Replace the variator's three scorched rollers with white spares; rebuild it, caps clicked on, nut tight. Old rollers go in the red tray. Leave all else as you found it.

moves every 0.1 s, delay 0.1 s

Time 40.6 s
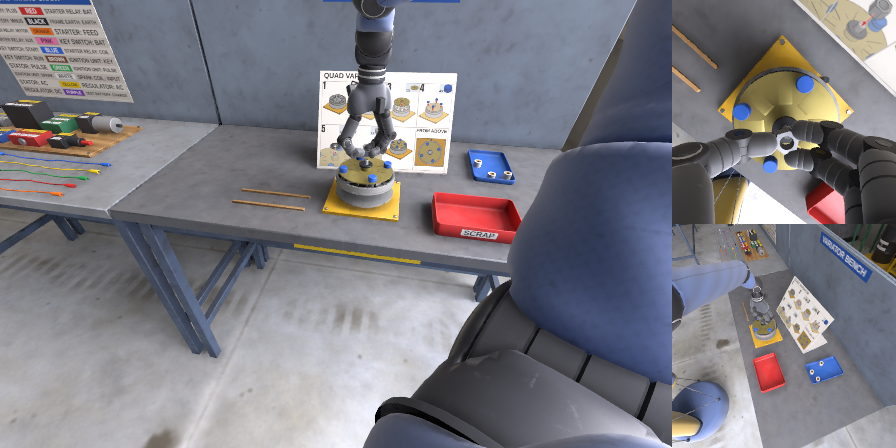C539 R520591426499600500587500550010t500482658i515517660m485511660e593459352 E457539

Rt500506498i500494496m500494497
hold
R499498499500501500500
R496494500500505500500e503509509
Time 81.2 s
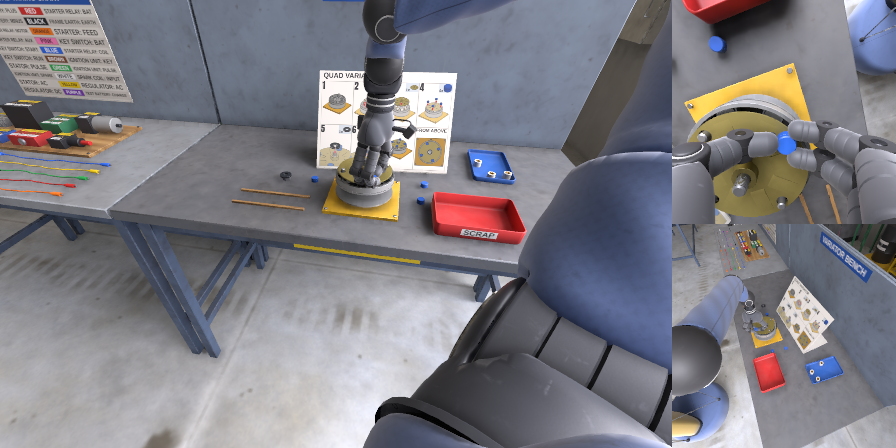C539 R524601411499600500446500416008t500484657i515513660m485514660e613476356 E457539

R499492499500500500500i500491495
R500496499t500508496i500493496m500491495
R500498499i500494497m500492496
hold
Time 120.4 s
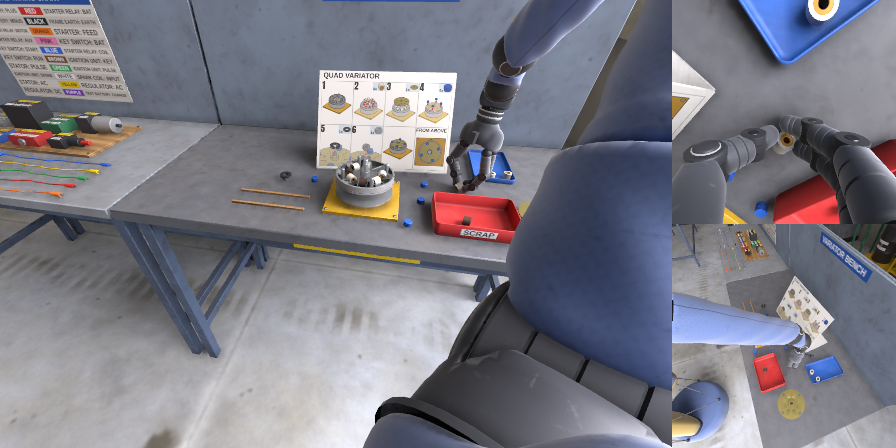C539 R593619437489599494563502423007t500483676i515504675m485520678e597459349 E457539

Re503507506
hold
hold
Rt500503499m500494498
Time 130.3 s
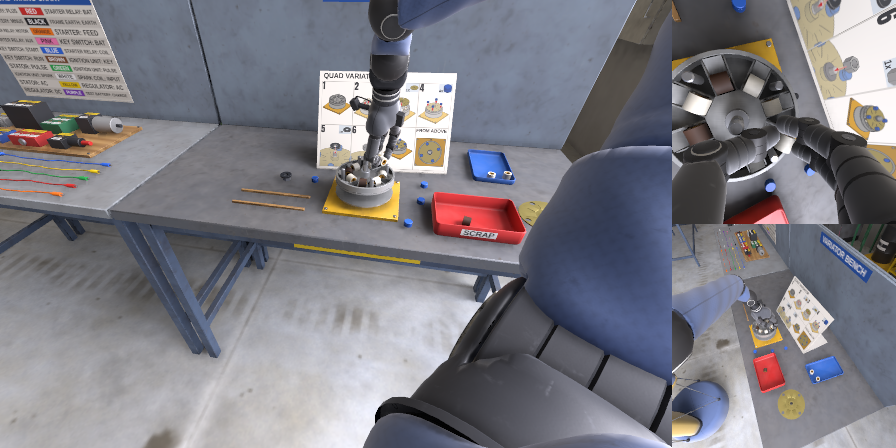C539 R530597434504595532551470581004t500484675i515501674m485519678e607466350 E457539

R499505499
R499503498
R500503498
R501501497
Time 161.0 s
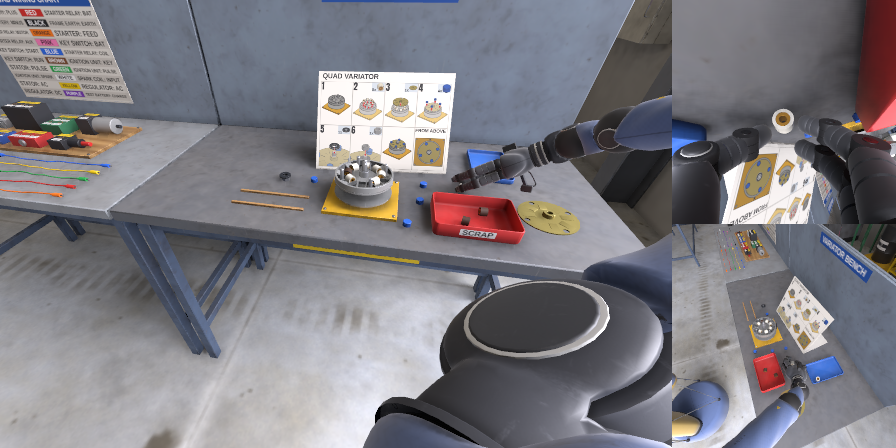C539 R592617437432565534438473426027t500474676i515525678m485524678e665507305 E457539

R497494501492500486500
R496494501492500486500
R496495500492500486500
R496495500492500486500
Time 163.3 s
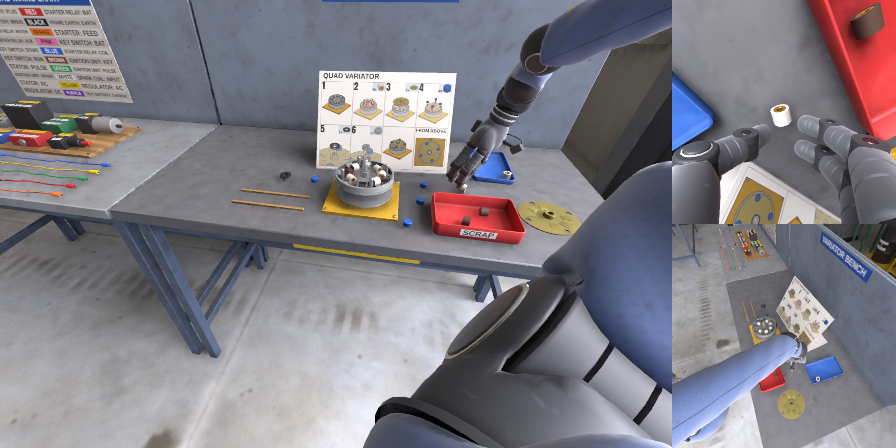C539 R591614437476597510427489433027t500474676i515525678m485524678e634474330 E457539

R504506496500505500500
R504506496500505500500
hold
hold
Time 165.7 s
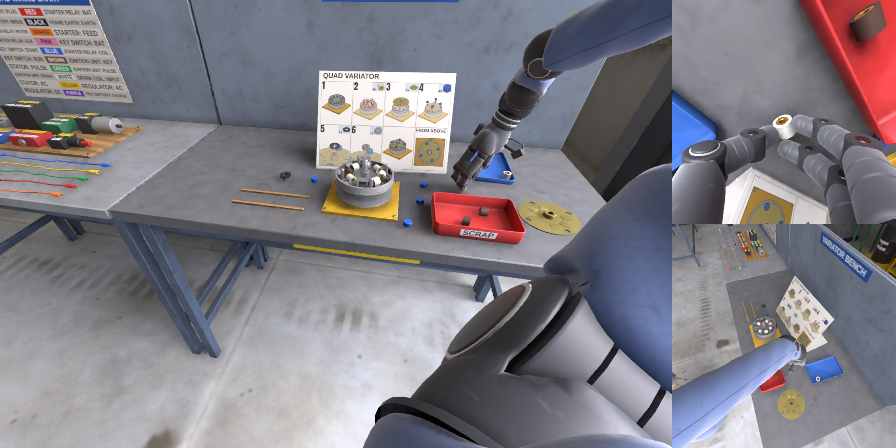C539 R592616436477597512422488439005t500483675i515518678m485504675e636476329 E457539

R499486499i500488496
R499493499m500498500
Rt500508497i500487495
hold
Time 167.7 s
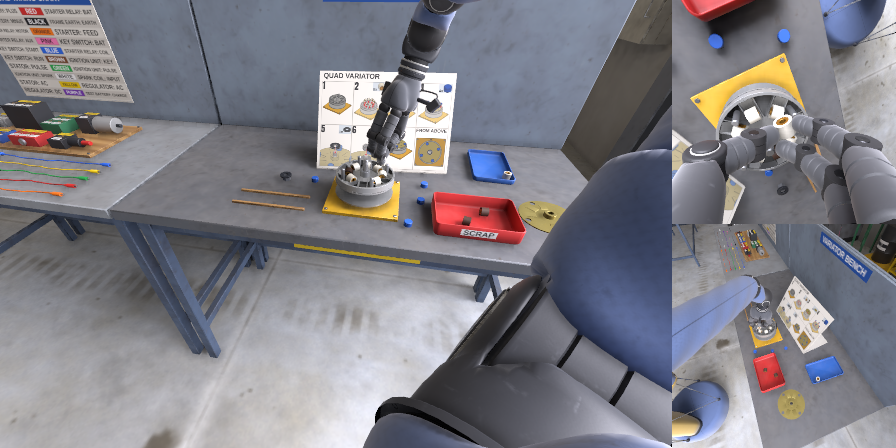C539 R525586416473595488443474422004t500483675i515518678m485501675e617465339 E457539

R475520492498497502500
R489522496
R497518498
R500509498
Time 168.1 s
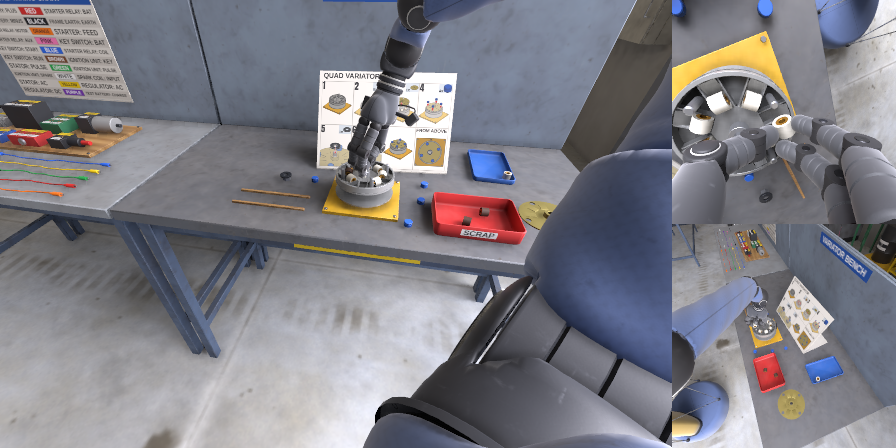C539 R517594414472595484446471421004t500483676i515517678m485501675e614469347 E457539

hold
hold
R500499499500499500500
R500499499
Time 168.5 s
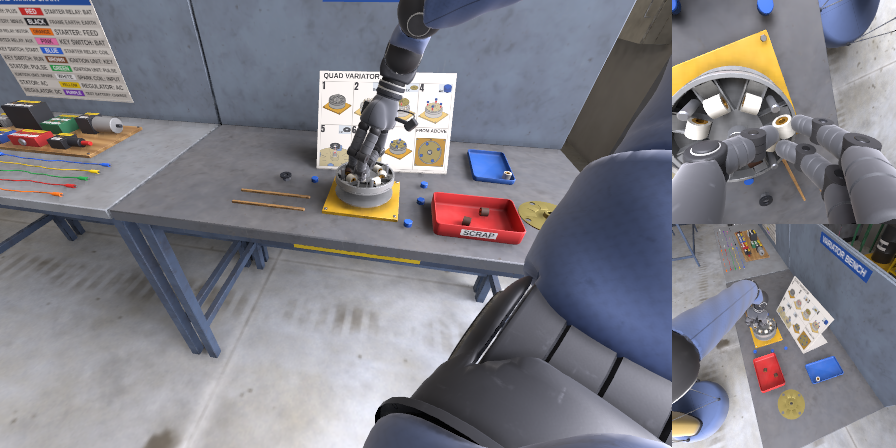C539 R516596414471594484446470421004t500483676i515517678m485501675e615470349 E457539

hold
hold
R500502498500501500500
R500506497500502500500
R500507498
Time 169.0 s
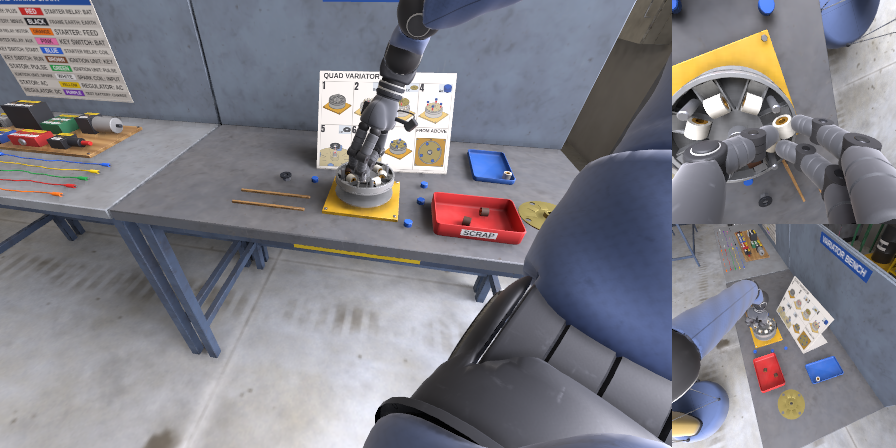C539 R516596414471594484447470421004t500483676i515517678m485501675e615471349 E457539

R500505499
R500503498
R500502498
R501501498
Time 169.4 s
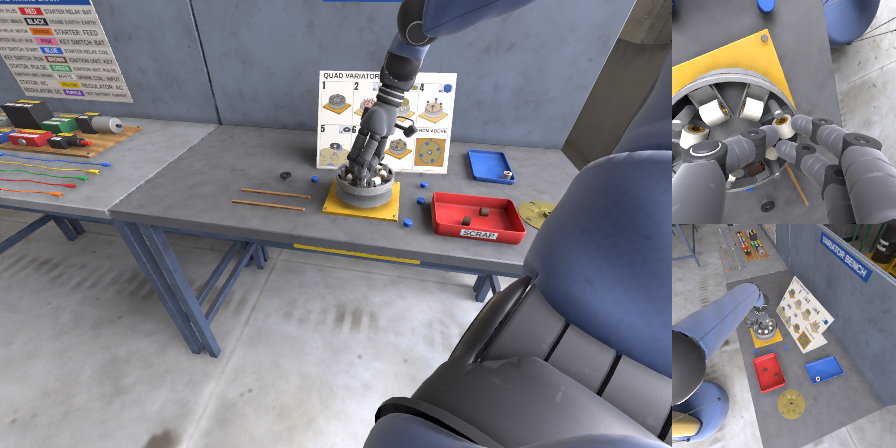C539 R516599413471594484446470422004t500483676i515517678m485501675e615473350 E457539

R503500498
R503500498
R502499498t500508497i500486494m500499499
hold
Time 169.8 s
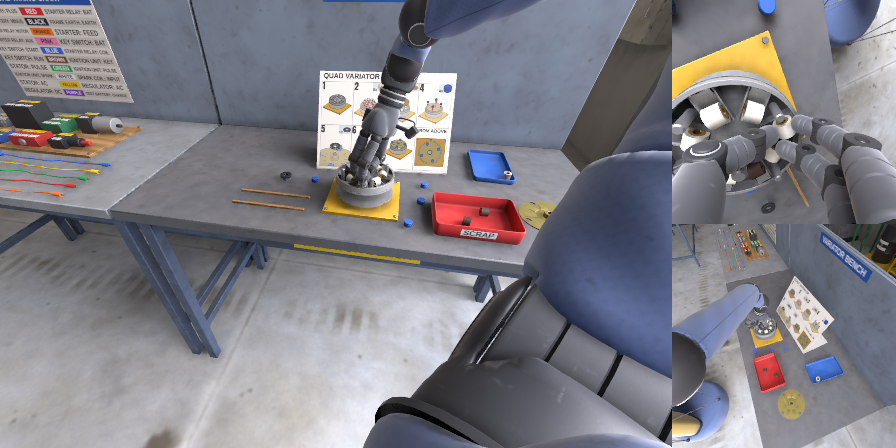C539 R517600413471594484446470422004t500483676i515517678m485501675e616473350 E457539

R499500498
hold
hold
Rt500506498i500489496
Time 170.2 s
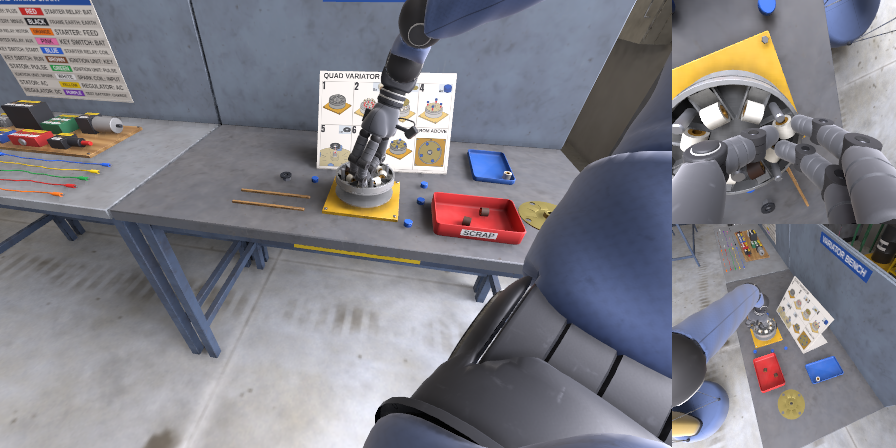C539 R517600413471594484446470422003t500483676i515517678m485500674e616473350 E457539

Rt500502499i500496499
Rt500499500i500501500m500501500
Rt500498500i500502500m500503500
Rt500497500i500503500m500504500
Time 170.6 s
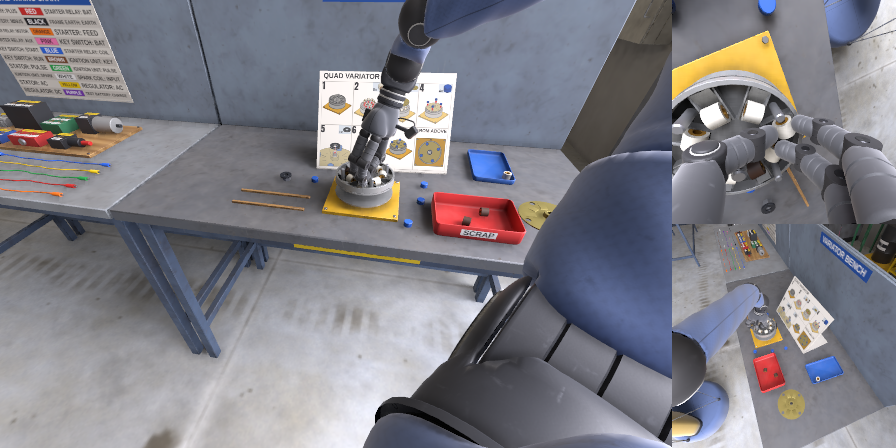C539 R517600413471594484446470422005t500481676i515518678m485501674e616473350 E457539

Rt500496500i500504500m500505501
Rt500491501i500507500m500517503
Rt500490501i500505500m500517503
Rt500489501i500502500m500515503
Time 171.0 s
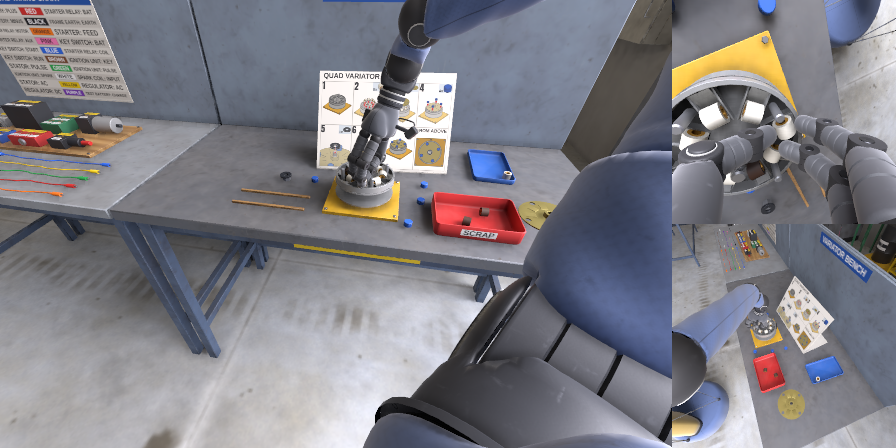C539 R517600413471594484446470421013t500480675i515522678m485507675e616473350 E457539

Rt500489502i500499500
R501498499500501500500t500489502m500504501
R501491499
R501484499t500490502m500502500
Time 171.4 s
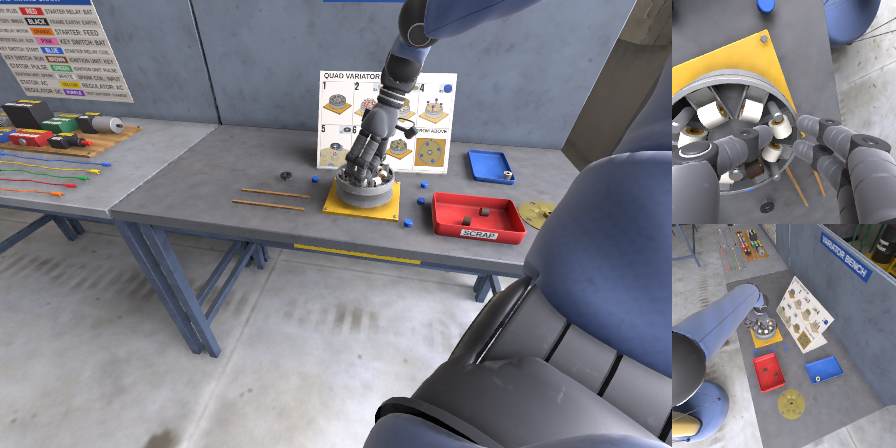C539 R517600413471594484446470422026t500475675i515524678m485522678e616473350 E457539

R500480498t500497501
R500481498t500506500
R500489499t500509500
R500496499
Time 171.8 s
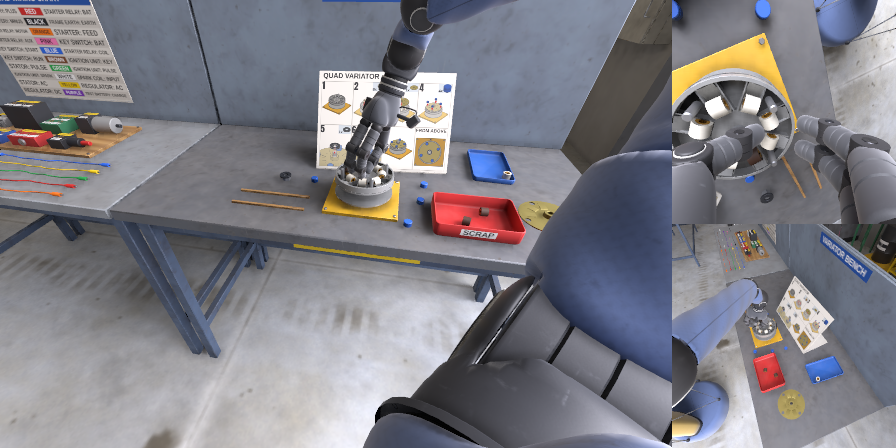C539 R517593413471594484445470422033t500468677i515523678m485523678e616470347 E457539

hold
hold
R498492499499505498500t500503499i500497500m500497500
R496488500497512497500t500504499m500498500e493496502
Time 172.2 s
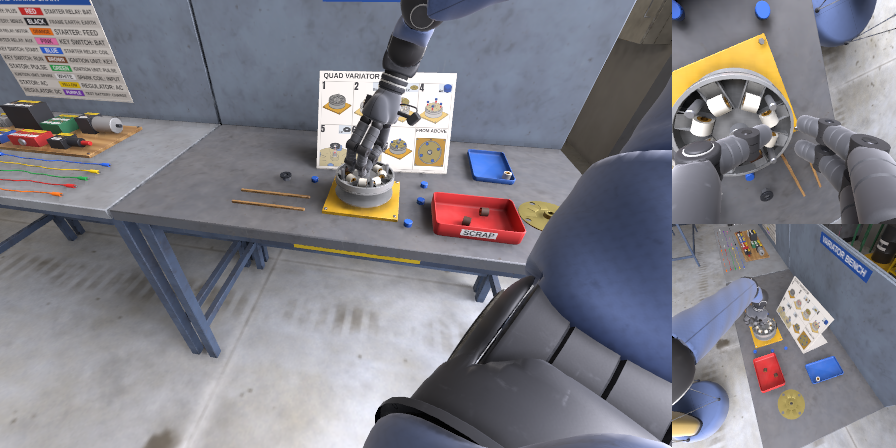C539 R517592413471594484445470422026t500475677i515523678m485524678e616470347 E457539

R494491502494520495500t500503500m500498500e491499507
R492497503491528492500t500503499i500498499m500498499
R492501504490533491500t500507497i500495498m500495498
R491500505491533491500t500499500i500500501m500499500
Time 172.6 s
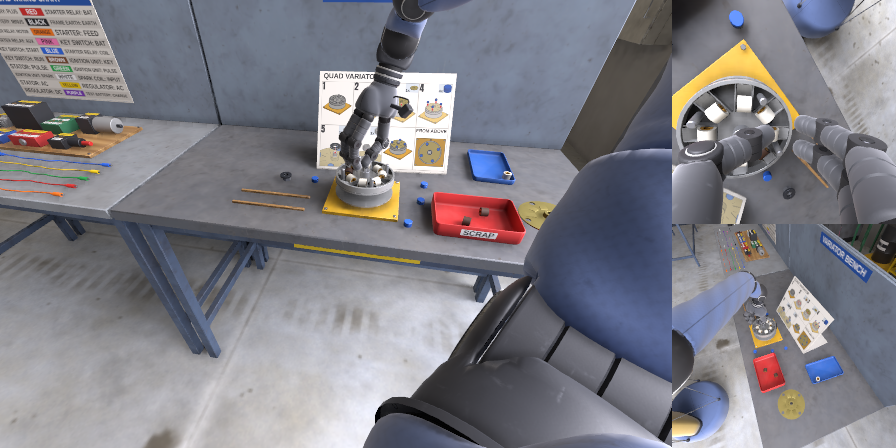C539 R514589415475595484419470450019t500479676i515520678m485521677e612470351 E457539

R491499504492534491500t500498501i500501501
R491500503492533491500
R491500504493533491500m500501501
R491500504493534490500e483502515
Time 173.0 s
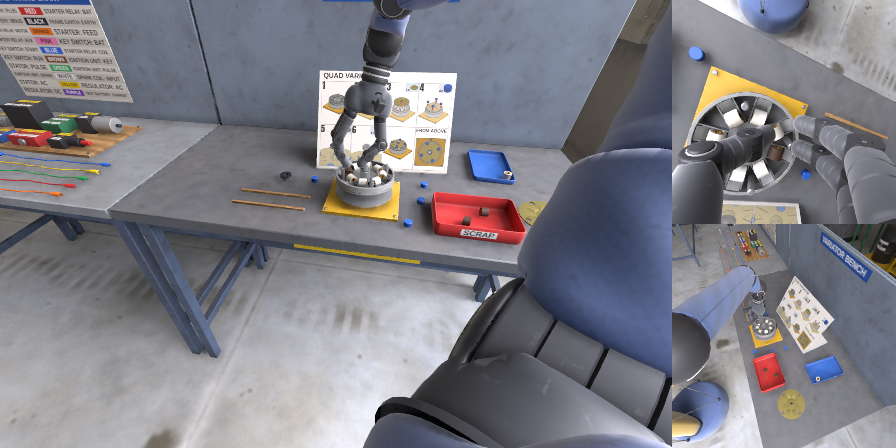C539 R511590417480596483403478494019t500479676i515520678m485520677e608471355 E457539

R491500504493534490500e482502514
R491499504494534491500e484504514
R491500504495534491500
R492500504495535490500
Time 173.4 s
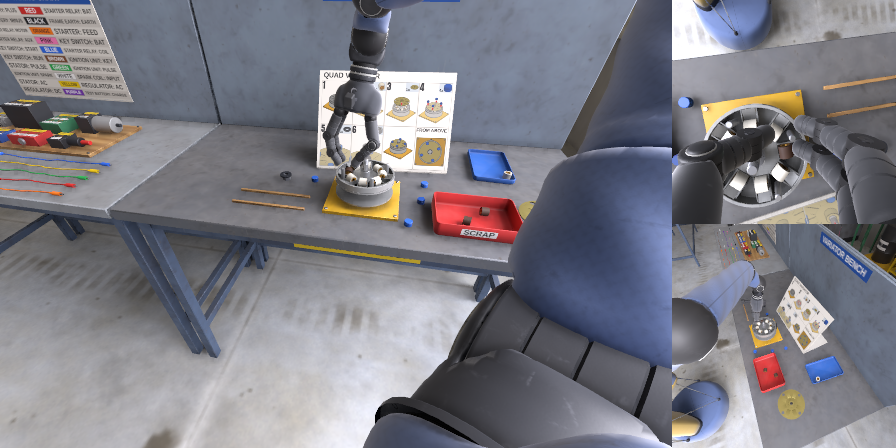C539 R508590419486597483411495545020t500478676i515520678m485521678e601471361 E457539

R491500504496534490500
R491499504496534490500
R491500503497533491500
R492500503498531491500
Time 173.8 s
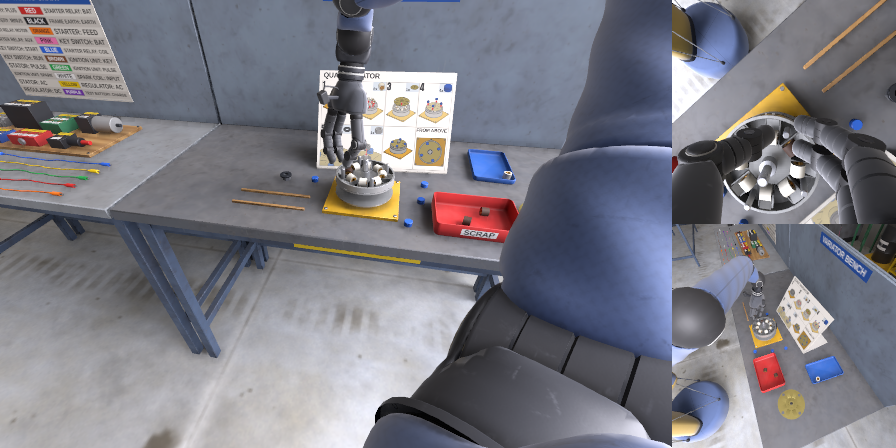C539 R503591422492598482452512587020t500478676i515520678m485521678e592473367 E457539

R494499502498524493500
R496499501499516496500
R498499500500508498500
hold
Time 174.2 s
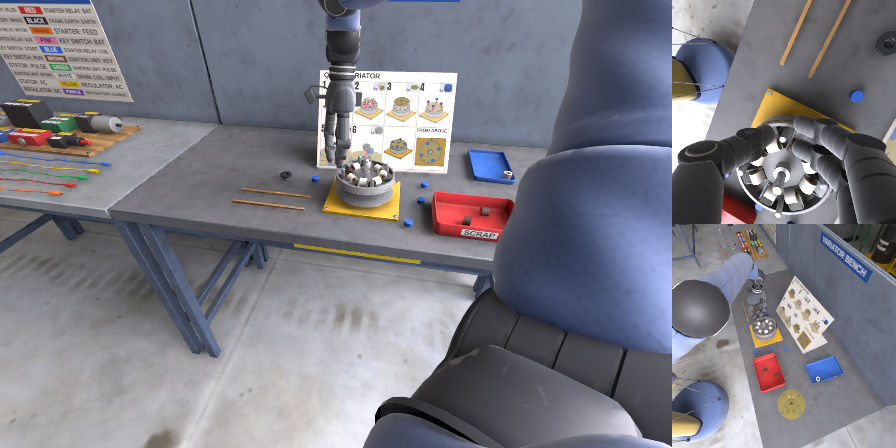C540 R501591423496598482482517597020t500478676i515520678m485521678e589474369 E457539

hold
R501505498
R501512498
R501513498
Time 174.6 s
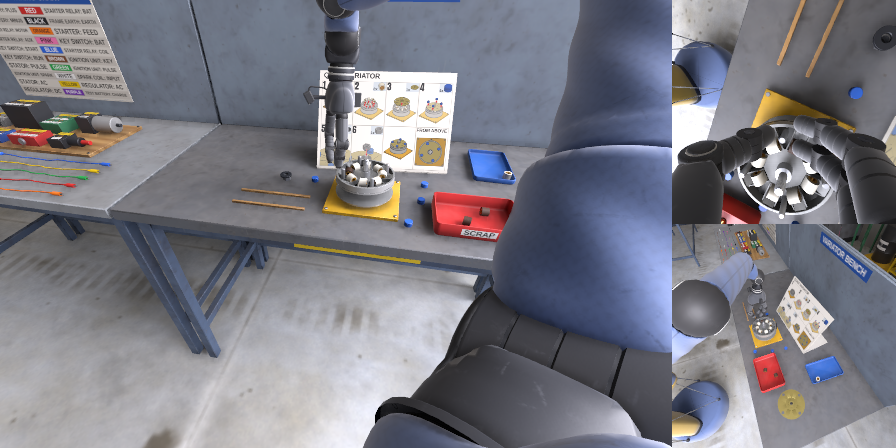C539 R501593423496598482484517597020t500478676i515520678m485521678e589475370 E457539

R501511499
R501508498
R501505498
R502502498500501500500
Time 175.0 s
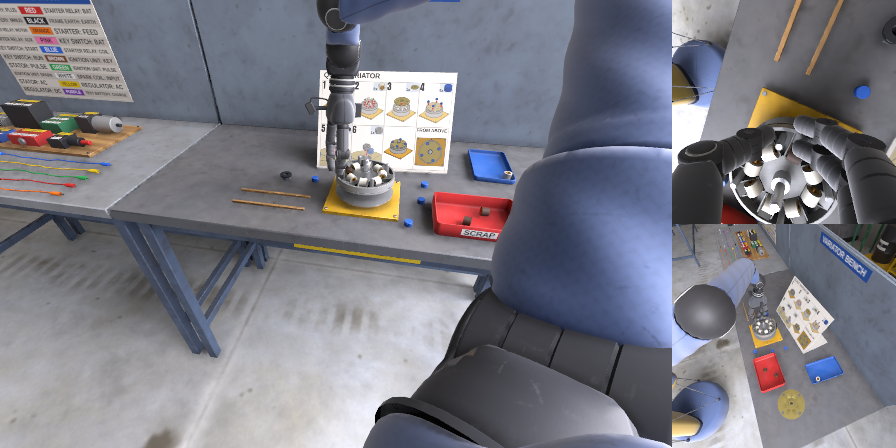C540 R502598423496598482484517597020t500478676i515520678m485521678e590477372 E457539

R503501498
R503499498
R503497498
R504496497
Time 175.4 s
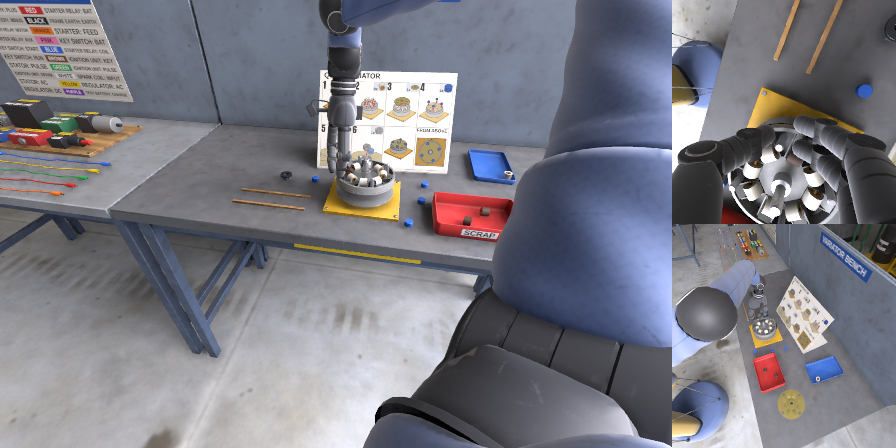C539 R503599423496598482485517597020t500478676i515520678m485521678e591478372 E457539

R504496497
R505496498m500498499
R506496498m500497499
R507496498
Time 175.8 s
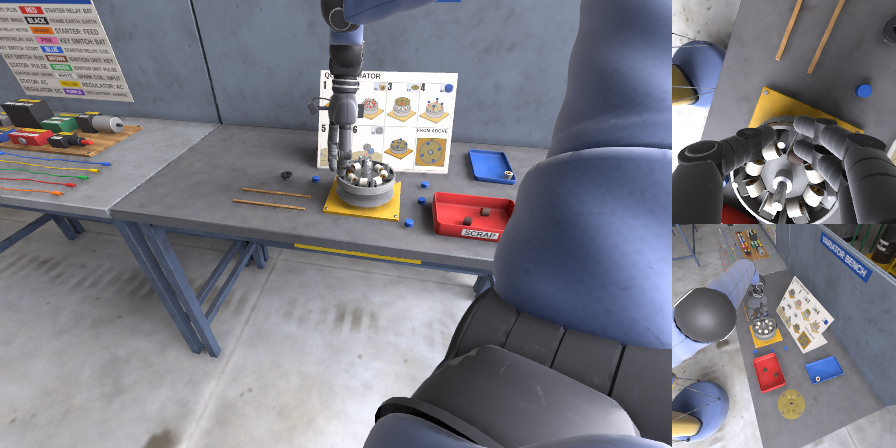C539 R503598423495598482484517597020t500478676i515520678m485522678e592478371 E457539

R507497497
R507498497
R507499497m500498501e500499499
R507499496
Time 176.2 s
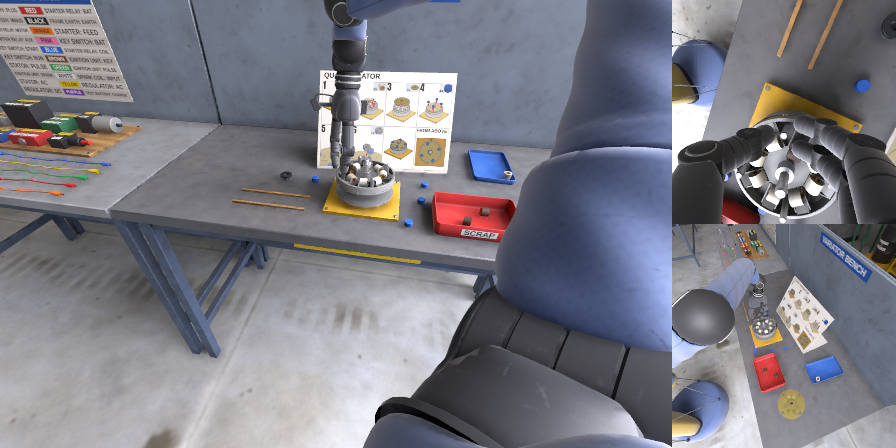C539 R505595423495598483484517597019t500478676i515520678m485519677e593477370 E457539

R506498496m500500501
R505495497500500500500m500501500
R506496497m500501500
R506495498
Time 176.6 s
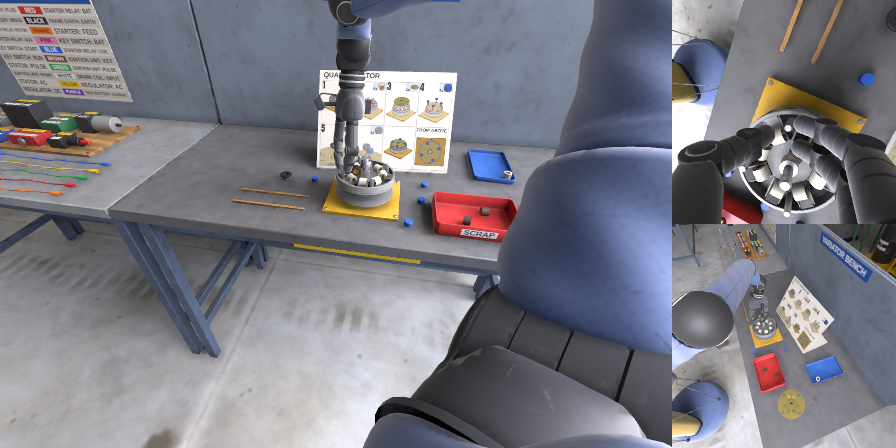C540 R507595422495598482484517597020t500478676i515520678m485521678e595476368 E457539

R506495499501500499500
R507496502506499498500
R508498506512497497500
R508499506514496497500
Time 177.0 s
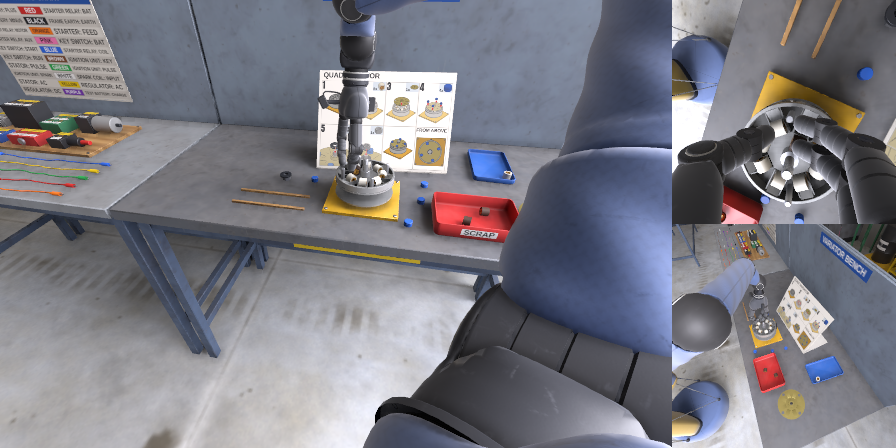C540 R510594423496599486484514598020t500478676i515520678m485521678e597475367 E457539

R507500505513497497500
R504500503508498498500
hold
hold
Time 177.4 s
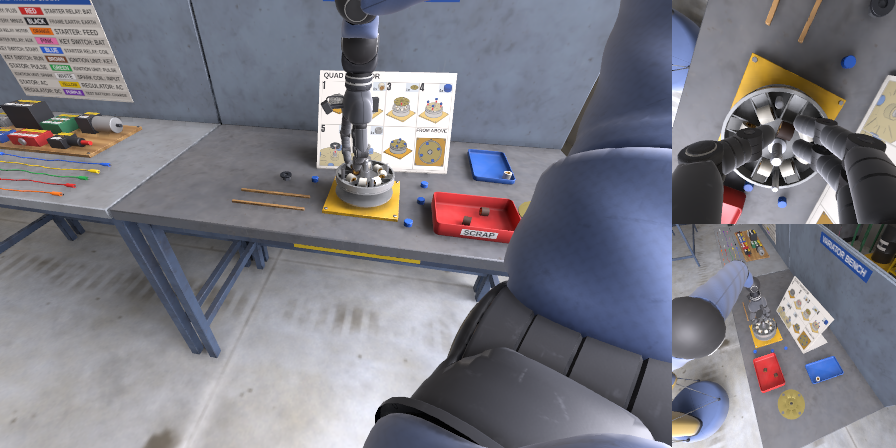C539 R513595426500600503479498598020t500478676i515520678m485521678e599474364 E457539

hold
R501503498
R501507499
R501508499
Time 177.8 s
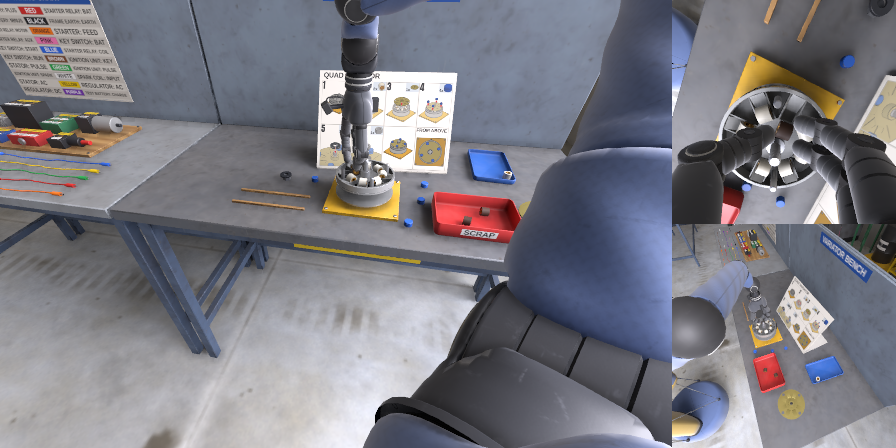C539 R513596426501600503479497598020t500478676i515520678m485521678e600475364 E457539

R500506499
R500503499
hold
hold
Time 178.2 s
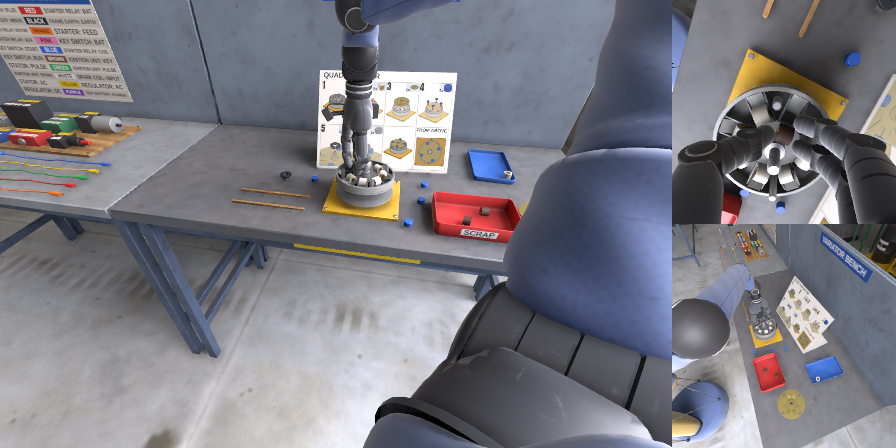C540 R513599427501600503479497598019t500478676i515520678m485520678e600476365 E457539

hold
Rt500503500i500495500m500496500
Rt500504500m500495500
Rt500504500i500495500m500495500
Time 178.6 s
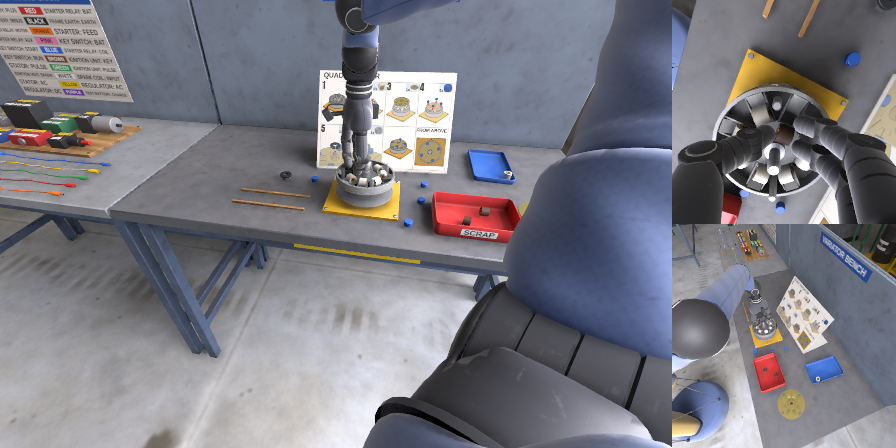C539 R513599427501600503479497598018t500479676i515520678m485520678e600476365 E457539

Rt500504500i500494500m500495500
Rt500499500i500495500m500500499
Ri500494500
Ri500494500
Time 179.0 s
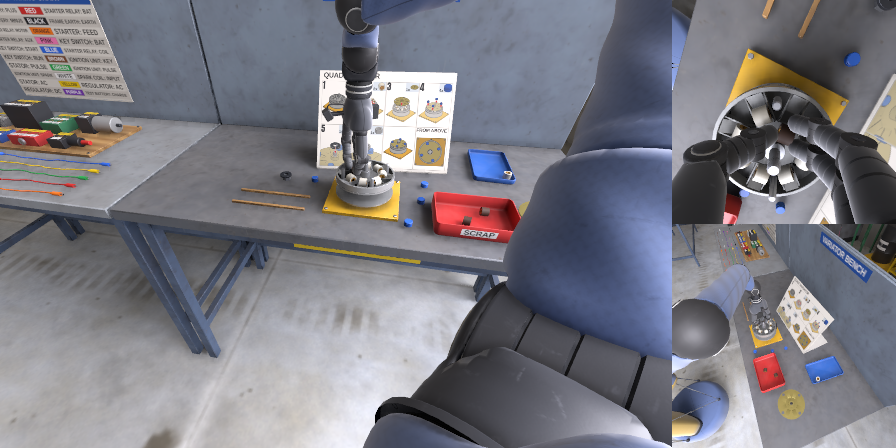C539 R513599427500600503479497598010t500482677i515513678m485516679e600476365 E457539

Rt500503499i500498499m500497500
Rt500508498i500497498m500494499
Rt500511496i500495496m500491497
R500497498t500508497i500497498m500493497
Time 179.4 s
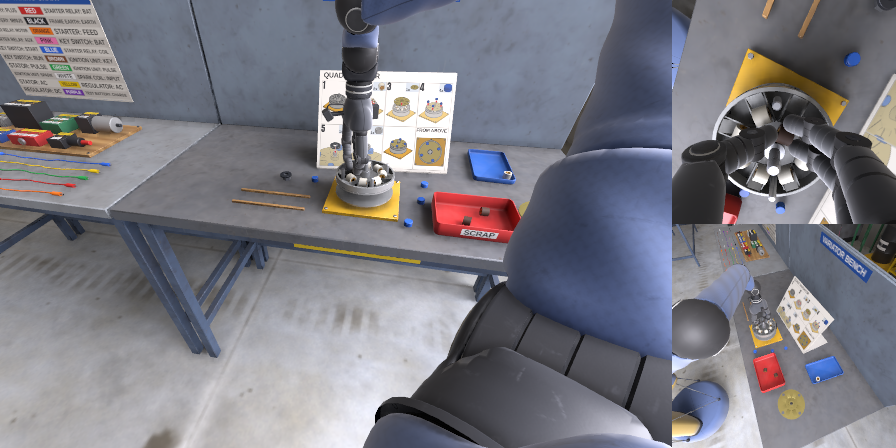C539 R513599427500600503479497598008t500482676i515508678m485516678e600476365 E457539

R500494498m500491497
R500491498
R500488499t500507498m500490497
R500487499
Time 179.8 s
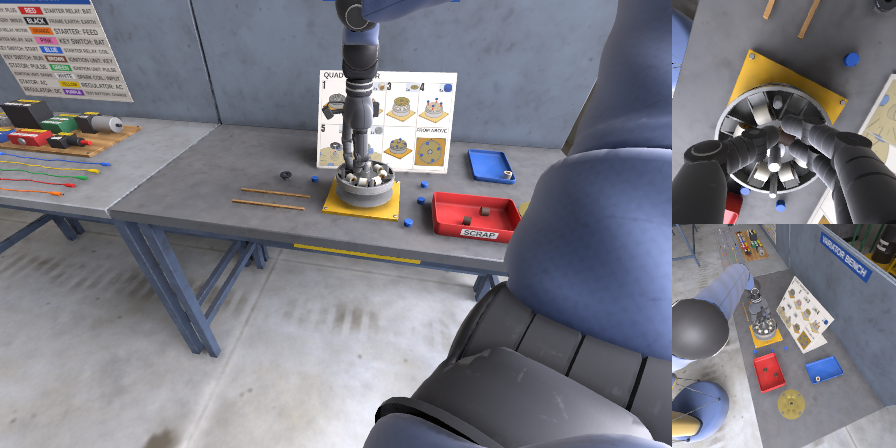C539 R513597426500600503479497598005t500484676i515506676m485516678e600475364 E457539

R499485498
R500485498t500508497i500499500m500489496
R500490499i500498500
R500495499
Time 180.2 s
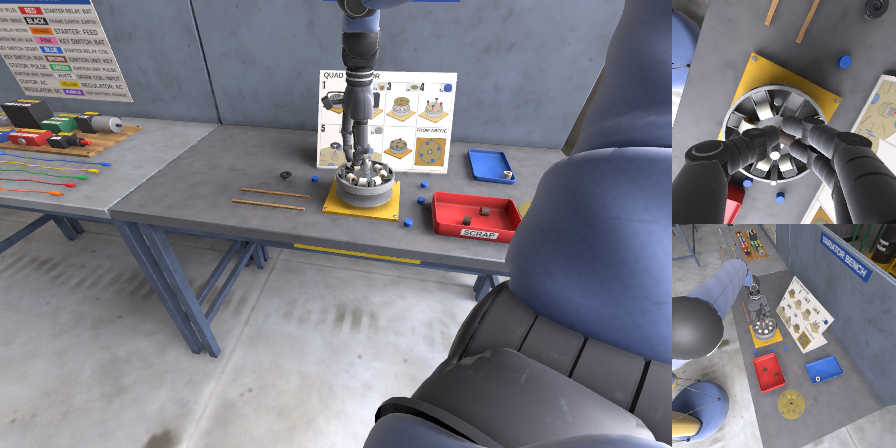C539 R513591426500600503479497598005t500484676i515506676m485516678e600473362 E457539

Rm500488496
Rt500509496m500488495
R500497498
R500488498
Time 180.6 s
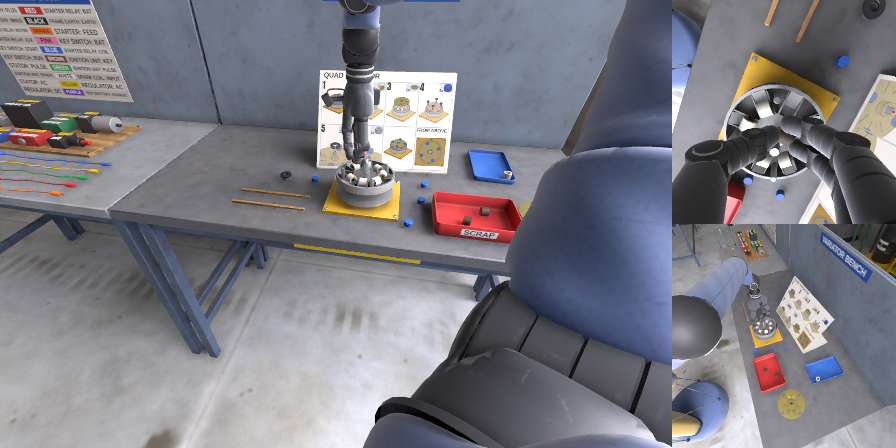C539 R513591427500600503479497598004t500484676i515506676m485516678e600472362 E457539

R502478497500499500500
R514472493500492500500m500487495
R528474490500485499500e518490478
R540490486500478499500t500510496i500498499m500486495e527498477
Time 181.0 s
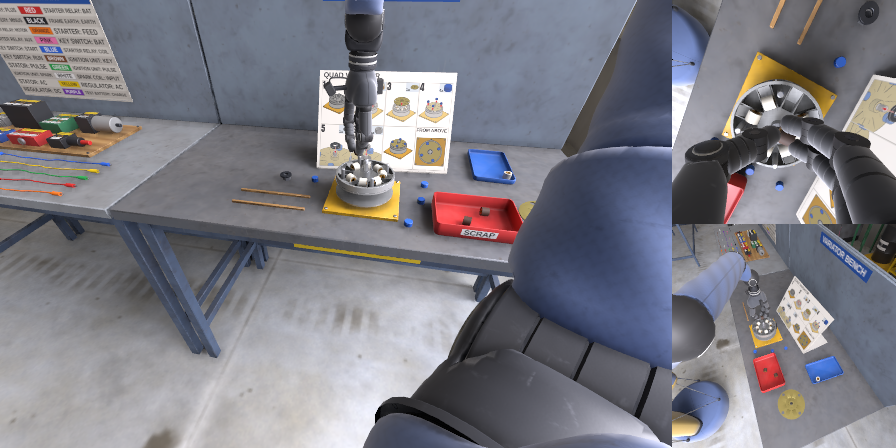C540 R516583426500600503474497597004t500484676i515506676m485516678e603469358 E457539

R548509483499473499500e535509480
R551520483499472499500e537514481
R551521484499471498500
R550520482499471498500
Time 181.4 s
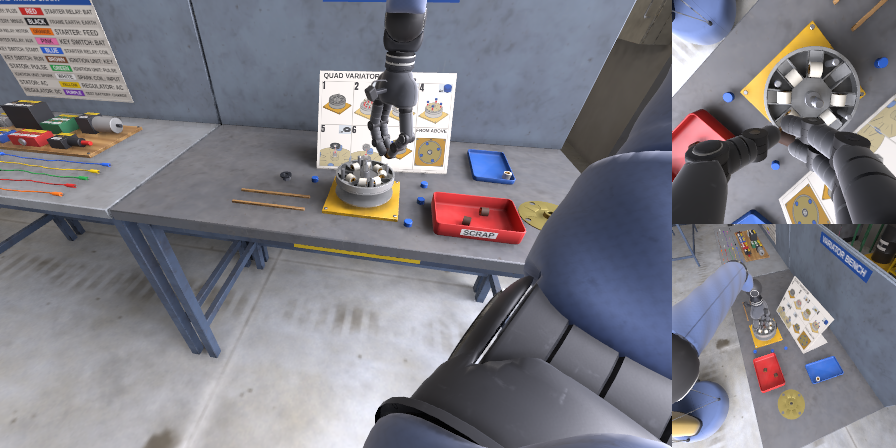C539 R536585420499600502440498580004t500485676i515505676m485516678e618472347 E457539

R550519482500472498500
R551519482500472499500e527506472
R552520482499471499500
R549518483499472498500
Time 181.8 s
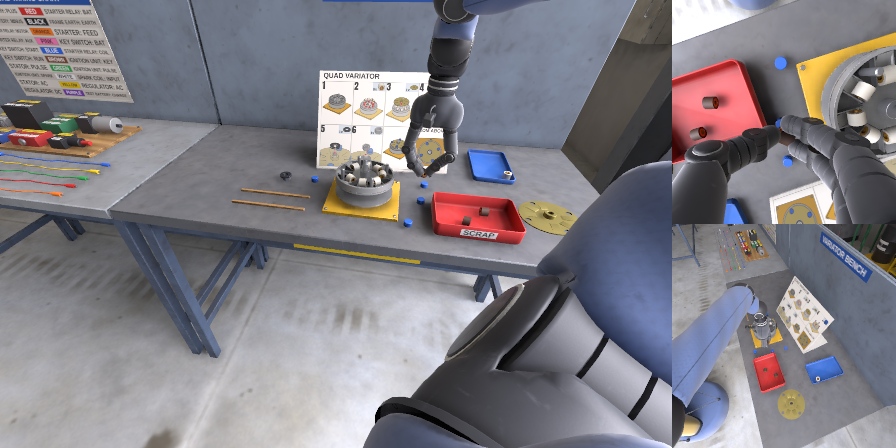C539 R558595413499600501412499547004t500485676i515505676m485516678e632476335 E457539

R545517484500475498500
R535513487500480499500
R523507491500487499500
R511503495500494499500
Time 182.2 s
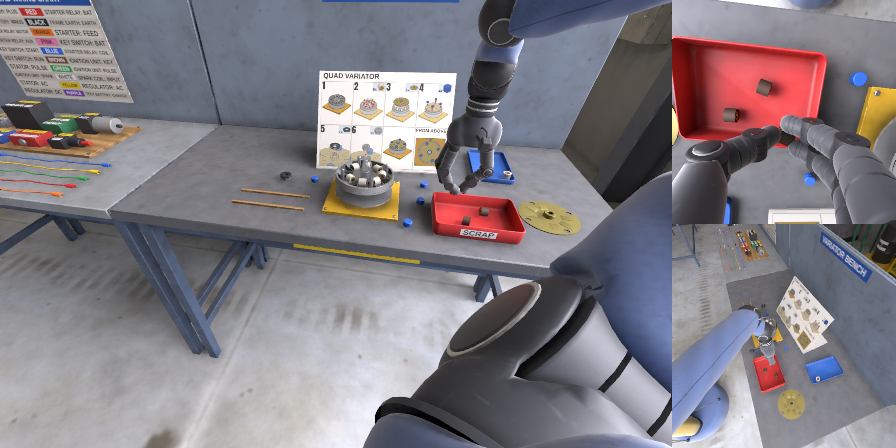C539 R577603407499600500401499511004t500485676i515505676m485516678e639476324 E457539

hold
hold
R500507500i500499500m500485494
R500517500
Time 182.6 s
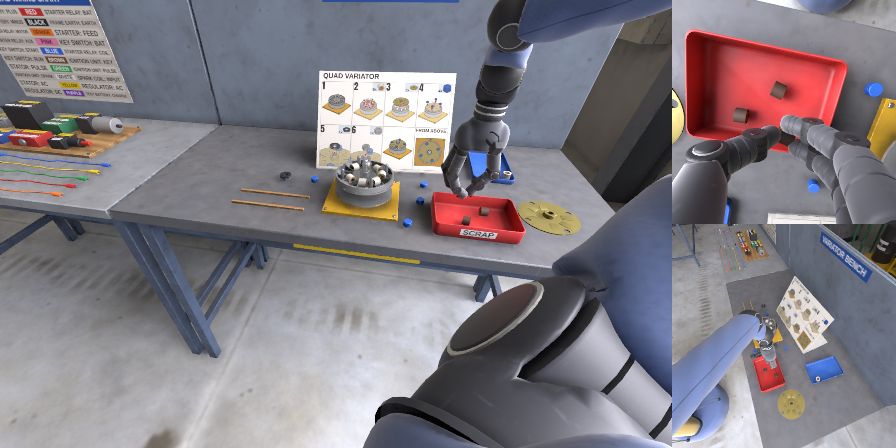C539 R580604406500600500400500506004t500485676i515505676m485516678e640475322 E457539

R500523500
R500523499
R500517499e501508510
R500509498
